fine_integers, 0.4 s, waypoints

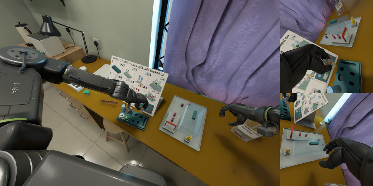R 420 -301 963, 0 0 -100, 88 48 0, 31, tips 12 18 104, 20 61 105, 6 61 105, -8 34 55, -18 32 50. L 432 87 886, 1 0 -100, -63 78 -1, 15, tips 13 -27 104, 20 -54 105, 5 -54 105, -9 -35 47, -18 -35 43. Base. Head 14 49. Camera 129 19 1370, 64 16 -75, 25 -97 0
41973,-30126,96349,15984,26996,-25,3081,1248,1759,10430,2031,6133,10513,567,6066,10546,-816,3355,5525,-1779,3237,4996,43168,8717,88578,-10396,29581,-99,1503,1282,-2650,10366,1993,-5404,10492,511,-5424,10502,-877,-3525,4682,-1831,-3470,4276,0,0,0,2509,8489

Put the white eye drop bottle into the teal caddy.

41945,-30149,96396,15983,26988,41,3022,1226,1708,10433,2035,6137,10511,571,6081,10550,-820,3346,5526,-1791,3178,4850,43099,12209,88378,-10273,29668,28,25,1370,-3824,9976,1882,-4852,10309,499,-4863,10243,-804,-3411,4789,-1773,-3376,4355,-5,36,13,2483,8484
